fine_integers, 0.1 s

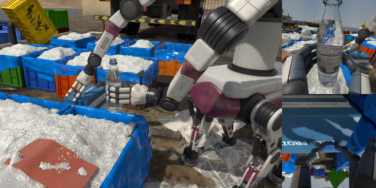R 629 -613 318, 35 -31 -88, 65 76 -1, 28, tips 0 -23 145, 23 102 130, 0 23 147, -23 102 130. L 583 -199 481, 66 -75 0, -75 -66 0, 55, tips 0 37 145, 23 -36 147, 0 -35 147, -23 -35 147. Camera 906 589 809, -46 -80 -38, -88 48 4
62936,-61333,31848,9314,25056,-2418,2789,0,-2266,14540,2303,10152,13024,0,2293,14744,-2303,10152,13023,58320,-19872,48145,17195,-7773,17095,5488,0,3746,14469,2303,-3572,14670,0,-3512,14663,-2303,-3462,14675

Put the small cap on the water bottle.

62859,-61275,31712,9303,25083,-2444,1031,0,-723,13936,2303,9801,13273,0,-256,13687,-2303,9802,13273,58354,-19870,48247,17197,-7779,17097,3999,0,2105,14190,2303,-2687,14540,0,-2539,14550,-2303,-2630,14560
